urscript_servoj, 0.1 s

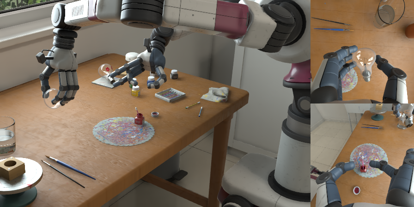R joints 89 3 84 72 -48 -41 23, 511 245 128, -27 81 -52, 95 31 0, 32, tips 0 -26 129, 23 103 129, 0 24 131, -23 98 133. L joints 125 54 49 76 94 76 19, 622 514 148, 0 26 -97, 100 -1 0, 53, tips 0 39 145, 23 -20 146, 0 -31 147, -23 -21 145. Torso joints 148. Camera -349 1394 717, 52 -75 -41, -81 -59 4
servoj([1.5539, 0.0497, 1.4715, 1.2511, -0.8389, -0.7075, 0.3933]) # right
rq_move(190) # right
set_thumb([0.000, -0.026, 0.129]) # right
set_index([0.023, 0.103, 0.129]) # right
set_middle([0.000, 0.024, 0.131]) # right
set_ring([-0.023, 0.098, 0.133]) # right
servoj([2.1861, 0.9354, 0.8532, 1.3307, 1.6402, 1.3284, 0.3261]) # left
rq_move(148) # left
set_thumb([0.000, 0.039, 0.145]) # left
set_index([0.023, -0.020, 0.146]) # left
set_middle([0.000, -0.031, 0.147]) # left
set_ring([-0.023, -0.021, 0.145]) # left
set_torso([0.148])

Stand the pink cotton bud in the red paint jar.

servoj([1.5538, 0.0538, 1.4716, 1.2544, -0.8380, -0.7086, 0.3916]) # right
set_index([0.023, 0.102, 0.129]) # right
set_ring([-0.023, 0.102, 0.129]) # right
servoj([2.1894, 0.9383, 0.8521, 1.3411, 1.6379, 1.3290, 0.3336]) # left
rq_move(177) # left
set_thumb([0.000, 0.030, 0.143]) # left
set_middle([0.000, -0.016, 0.143]) # left
set_ring([-0.023, -0.019, 0.145]) # left
